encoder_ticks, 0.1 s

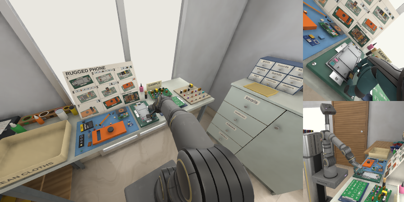R joints 18 -16 -2 130 18 32 -30, 407 -84 868, 0 0 -100, 100 -6 0, 13, tips 14 21 91, 15 57 92, 5 36 61. Torso joints 367. Base. Camera 15 120 1351, 69 -35 -63, -46 -89 0
2252,1861,2020,3527,2254,2411,1711,13,14,21,91,15,57,92,5,36,61,367,0,0,2048

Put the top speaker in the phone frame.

2261,1859,2044,3518,2234,2416,1755,13,15,22,91,15,57,92,5,36,62,367,0,0,2048
